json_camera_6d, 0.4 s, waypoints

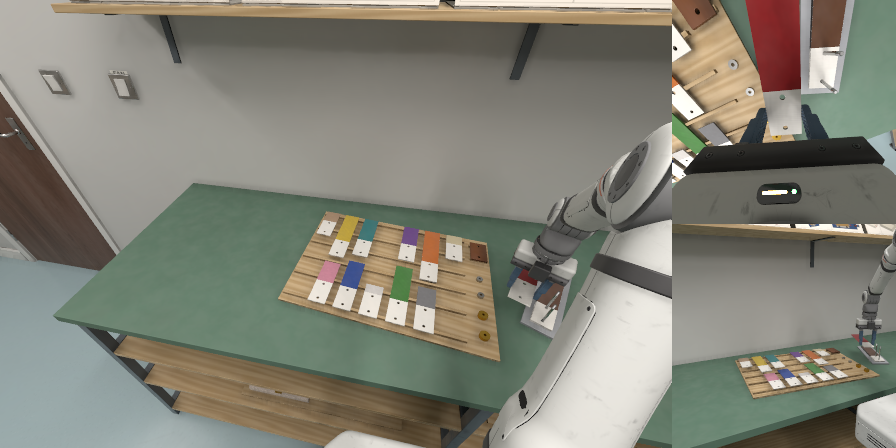R 464 158 713, -1 76 66, 79 40 -45, 49. Base. Camera 698, 0 -76 -65
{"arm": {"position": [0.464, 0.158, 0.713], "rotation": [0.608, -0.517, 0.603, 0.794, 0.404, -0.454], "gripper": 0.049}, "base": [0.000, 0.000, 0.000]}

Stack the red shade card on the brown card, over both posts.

{"arm": {"position": [0.552, 0.170, 0.708], "rotation": [0.630, -0.510, 0.585, 0.776, 0.412, -0.477], "gripper": 0.038}, "base": [0.000, 0.000, 0.000]}
